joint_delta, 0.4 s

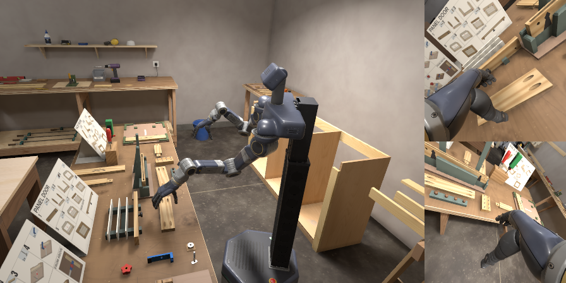R joints 59 54 -62 119 41 -98 32, 462 -242 205, 0 0 -100, 100 0 0, 96, tips 15 -12 123, 21 106 124, 4 106 125, -13 107 122, -28 104 102. L joints -36 43 72 96 -29 -72 -22, 537 312 74, -1 -1 -100, -92 -38 1, 84, tips 15 3 124, 21 -97 126, 4 -96 125, -12 -97 122, -28 -97 106. Torso joints 565. Base. Camera 151 1337 924, 14 -90 -42, -99 -17 3

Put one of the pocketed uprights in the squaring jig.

L502496502496503508502499t500500500m500501500r500500500l500499500
